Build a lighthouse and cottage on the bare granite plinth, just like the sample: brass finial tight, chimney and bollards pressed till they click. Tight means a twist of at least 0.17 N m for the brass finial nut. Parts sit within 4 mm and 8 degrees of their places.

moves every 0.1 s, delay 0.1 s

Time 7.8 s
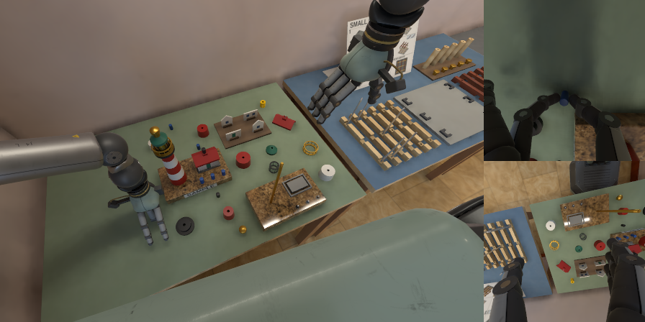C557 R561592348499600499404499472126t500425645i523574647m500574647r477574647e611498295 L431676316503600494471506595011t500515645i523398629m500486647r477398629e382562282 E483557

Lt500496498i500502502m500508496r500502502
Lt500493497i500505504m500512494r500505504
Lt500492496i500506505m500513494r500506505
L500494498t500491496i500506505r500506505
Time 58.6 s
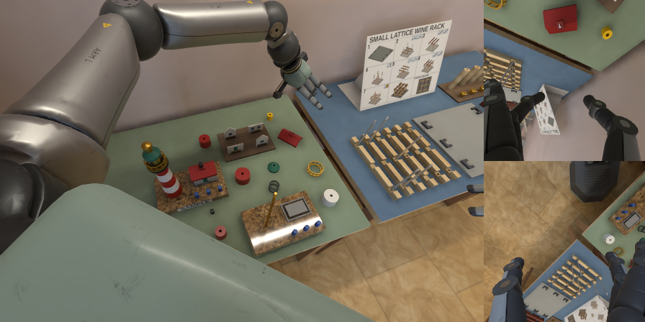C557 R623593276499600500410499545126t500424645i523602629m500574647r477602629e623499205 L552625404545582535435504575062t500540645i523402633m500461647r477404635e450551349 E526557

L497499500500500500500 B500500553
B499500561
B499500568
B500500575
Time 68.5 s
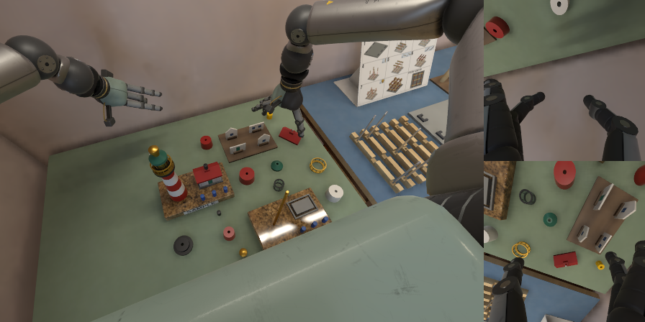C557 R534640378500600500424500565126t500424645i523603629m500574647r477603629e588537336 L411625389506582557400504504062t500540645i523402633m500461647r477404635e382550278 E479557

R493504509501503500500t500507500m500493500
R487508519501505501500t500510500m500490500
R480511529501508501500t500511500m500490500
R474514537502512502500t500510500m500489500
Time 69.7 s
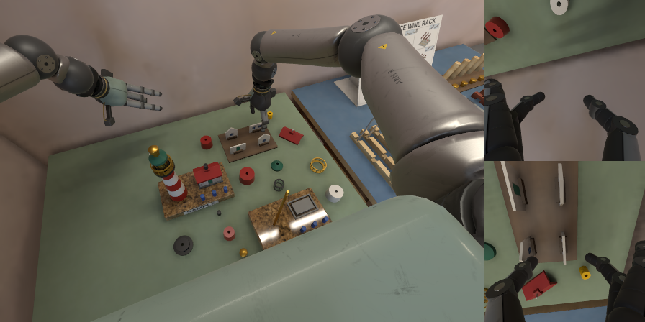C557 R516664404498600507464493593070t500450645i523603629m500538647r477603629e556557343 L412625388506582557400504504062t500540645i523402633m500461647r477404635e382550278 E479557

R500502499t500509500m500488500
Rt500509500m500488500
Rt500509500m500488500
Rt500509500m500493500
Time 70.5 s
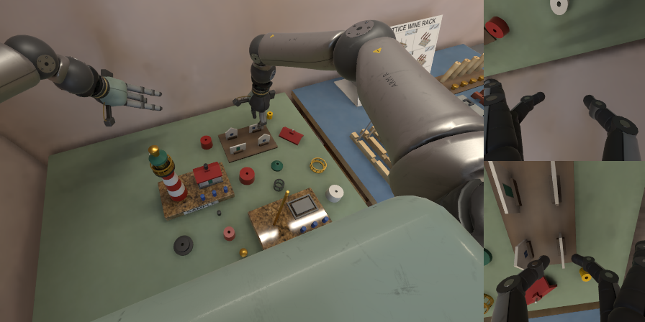C557 R516666405498600508465492593029t500471645i523603629m500517647r477603629e555559343 L412625389506582557400504504062t500540645i523402633m500461647r477404635e382550278 E479557

R503517498501501500500t500513500
R502514498t500505498i500499501m500492497r500499501
R500508498t500502500i500501500m500499500r500501500
Rt500503499
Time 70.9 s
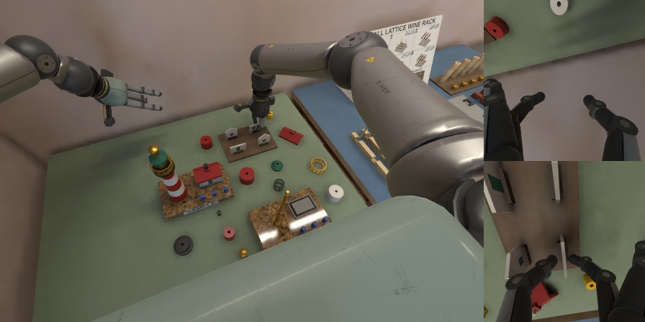C557 R516672404498600508466491594014t500480645i523603629m500512645r477603629e554563343 L412625388506582557400504504062t500540645i523402633m500461647r477404635e382550278 E479557

Rt500506499i500499501m500495499r500499501
Rt500513496i500496504m500484493r500496504
Rt500501500i500500499m500502500r500500499
R501499499t500499501
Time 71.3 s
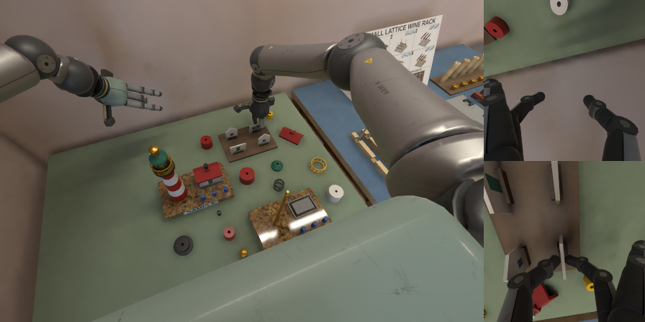C557 R516672405498600509466491594002t500486643i523600631m500506644r477600631e554563343 L412625388506582557400504504062t500540645i523402633m500461647r477404635e382550278 E479557

Rt500500501i500502498m500500501r500502498
R500499498500499500500t500509497i500497502m500485494r500497502
Rt500517492m500472486
Rt500498501i500501499m500503502r500501499
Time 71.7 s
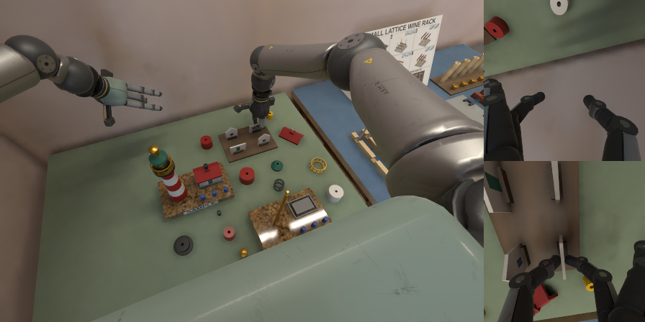C557 R516672405498600508465491593000t500487644i523599632m500505644r477599632e554563343 L412625388506582557400504504062t500540645i523402633m500461647r477404635e382550278 E479557

Rt500504499i500501499m500497499r500501499
Rt500512495i500499501m500486493r500499501
Rt500519491i500495504m500475485r500496504
Ri500494505r500494505
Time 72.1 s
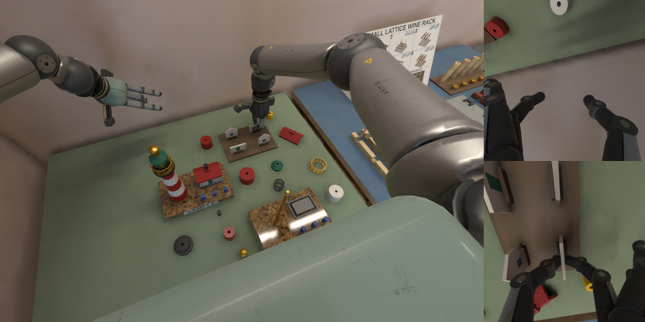C557 R516672405498600508465491593000t500489643i523599632m500506644r477599632e554563343 L412625388506582557400504504062t500540645i523402633m500461647r477404635e382550278 E479557

Ri500494505m500475485r500494505
Ri500493505r500494505
R501496498i500493504r500493504
R501490498i500493504r500493504
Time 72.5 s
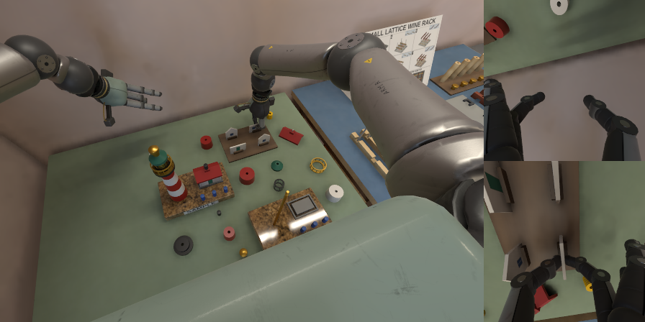C557 R516672404498600508465491593000t500489643i523591638m500506644r477592637e554563343 L412625388506582557400504504062t500540645i523402633m500461647r477404635e382550278 E479557

R501483498i500493504r500493504
R501477498i500495503r500493504
R503473494500494500500i500495503m500475485r500493504
R505470485500483500500i500495503r500493504e519474500
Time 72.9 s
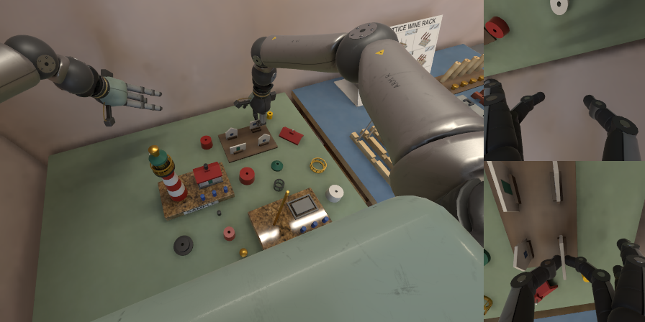C557 R517663404497600509462491592000t500489643i523584641m500506644r477584642e559557343 L412625388506582557400504504062t500540645i523402633m500461647r477404635e382550278 E479557

R509471477500474500500
R512475472500467500500i500495503r500496502
R513481470499464500500
R513485470499464500500
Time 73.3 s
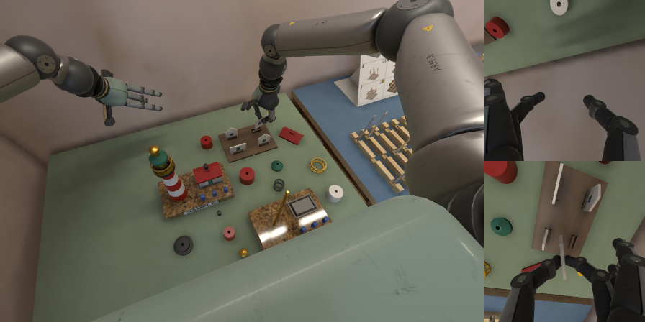C557 R521653393494600507425491566000t500489643i523579645m500505644r477579645e573546342 L411625389506582557400504504062t500540645i523402633m500461647r477404635e382550278 E479557

R512488469500463500500e521482493
R513490466500463499500e522486492
R513490465499463499500e522495492
R514492464499463500500
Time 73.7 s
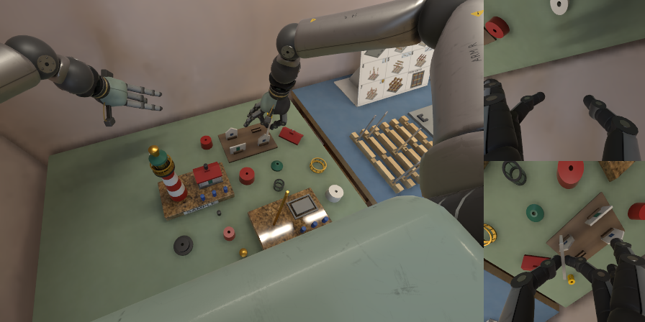C557 R526649379492600502402492516000t500489643i523578645m500505644r477578645e585540337 L411625389506582557400504504062t500540645i523402633m500461647r477404635e382550278 E479557

R515495462500463500500e524503490
R515497459500463500500
R515499458499463499500
R514500458499463499500e519505490
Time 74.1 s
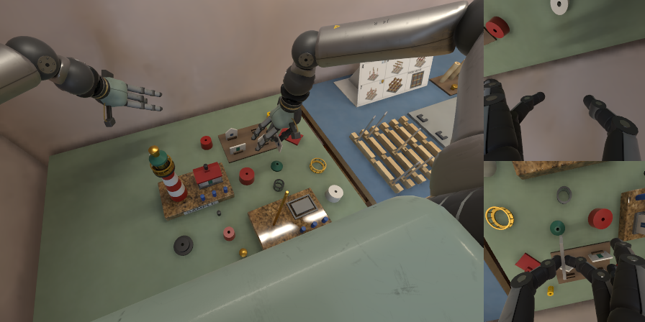C557 R532648362492600498408492462000t500489643i523578645m500505644r477578645e596540332 L411626389506582557400504504062t500540645i523402633m500461647r477404635e382551278 E479557

R514502459500463500500
R514504461500463500500
R513505464499463499500
R513506467499463499500e508510495
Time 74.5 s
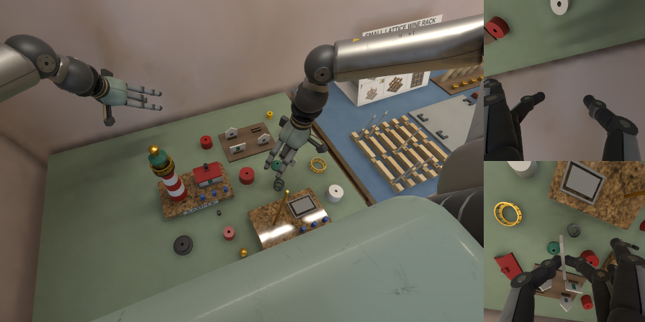C557 R538649345495600494442492419000t500489643i523578645m500505644r477578645e603542328 L411625389506582557400504504062t500540645i523402633m500461647r477404635e382550278 E479557

R512506469500464500500
R512507470500464500500
R511508471499463499500
R511510471499463499500
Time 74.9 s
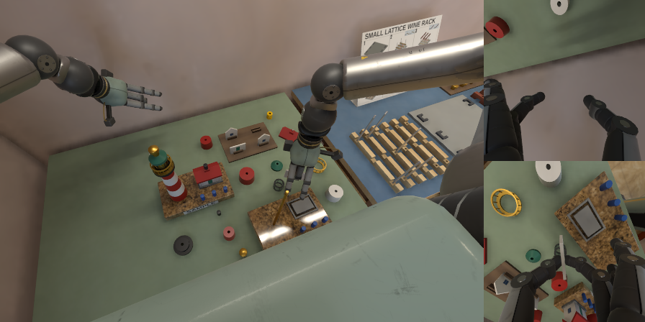C557 R544653332499600491494491401000t500489643i523578645m500505644r477578645e607546325 L411625389506582557400504504062t500540645i523402633m500461647r477404635e382550278 E479557

R510511474500466500500
R509512478500473500500e504511498
R506513485500482500500
R503514492500491500500
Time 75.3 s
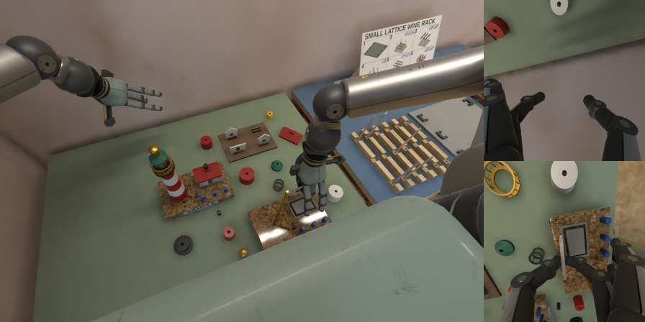C557 R548659323503600492534491406000t500489643i523578645m500505644r477578645e609550324 L411625389506582557400504504062t500540645i523402633m500461647r477404635e382551278 E479557

R500511498
R499505499
hold
hold
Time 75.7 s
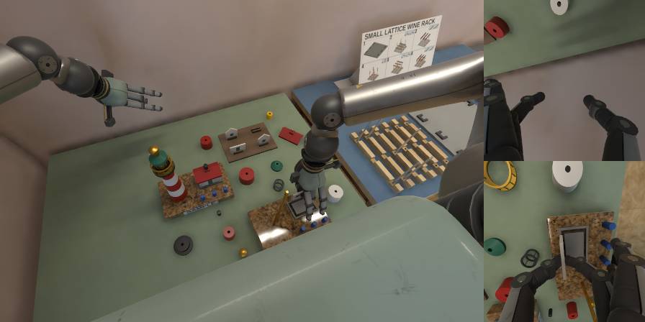C557 R548662322503600492536491407000t500489643i523578645m500505644r477578645e608551324 L411626389506582557400504504062t500540645i523402633m500461647r477404635e382551278 E479557

hold
hold
hold
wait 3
R500501498502500500500
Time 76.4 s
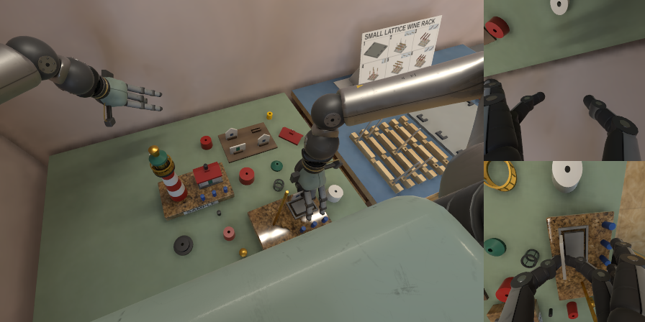C557 R548662323503600492536491407000t500489643i523578645m500505644r477578645e608551325 L411626389506582557400504504062t500540645i523402633m500461647r477404635e382551278 E479557

R500503497504499501500
R500504496e504508497
R500505497501500501500e504509497
R500504498e501508498
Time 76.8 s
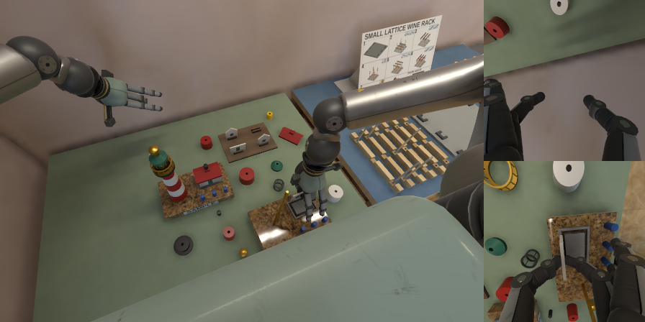C557 R548663322502600495536495407000t500489643i523578645m500505644r477578645e609553324 L411625389506582557400504504062t500540645i523402633m500461647r477404635e382550278 E479557

R501501497e501503499
R501501496
R500503498
R500504499
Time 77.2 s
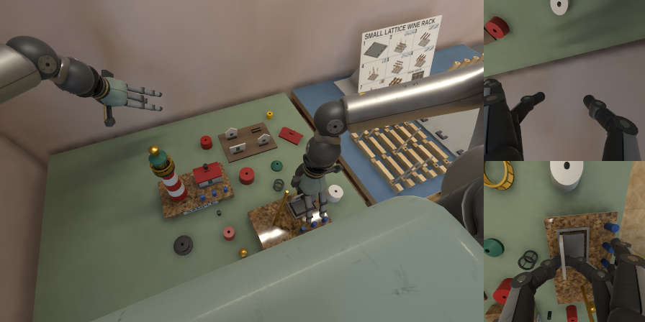C557 R548664321502600495536495407000t500489643i523578645m500505644r477578645e610555323 L411625389506582557400504504062t500540645i523402633m500461647r477404635e382550278 E479557

R499505500
R499505499
hold
R500500499
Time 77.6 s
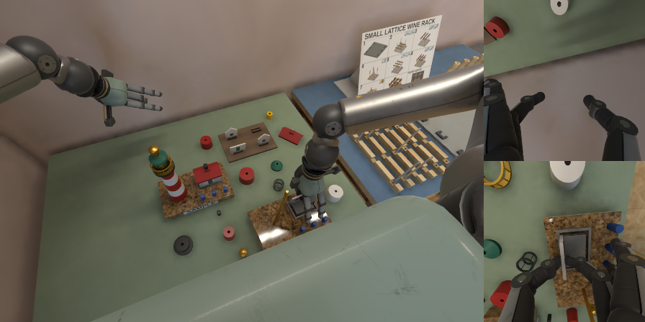C557 R548667321502600495536495407000t500489643i523578645m500505644r477578645e610556323 L411625389506582557400504504062t500540645i523402633m500461647r477404635e382550278 E479557

hold
hold
Rt500509496m500486493
Rt500501500m500499500
Rt500499500m500501500
